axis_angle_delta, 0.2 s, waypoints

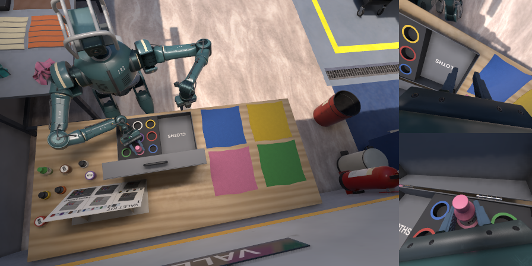R 476 -18 79, 82 15 -55, 18 -98 0, 38. L 365 319 206, 2 -1 -100, 1 100 -1, 36. Base. Camera 829 85 1287, -25 22 -94, 41 91 10

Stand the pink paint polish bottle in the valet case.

right position: -0.1 0.1 -0.3; rotation: -0.85 0.52 0.00 0.5; gripper: 6.2
left position: 0.0 0.0 0.0
base: 0.0 0.0 0.0
